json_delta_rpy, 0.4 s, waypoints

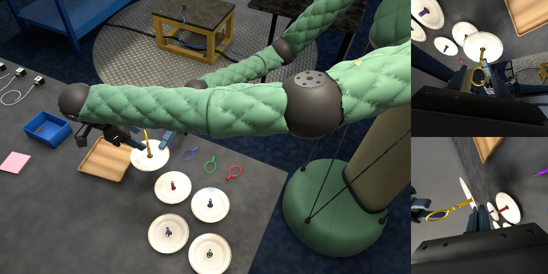R 878 22 116, 65 67 -36, -31 -19 -93, 2. L 943 54 214, -51 -8 -85, 16 -99 0, 56. Camera 879 631 887, -14 -62 -77, -98 22 0

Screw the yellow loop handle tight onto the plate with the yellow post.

{"right": {"position": {"x": 0.1, "y": 0.0, "z": 0.4}, "rotation": {"roll": 0.1, "pitch": -0.1, "yaw": 0.0}, "grip": 0.00}, "left": {"position": {"x": 5.4, "y": -40.1, "z": 4.1}, "rotation": {"roll": 4.6, "pitch": -25.5, "yaw": -0.8}}}
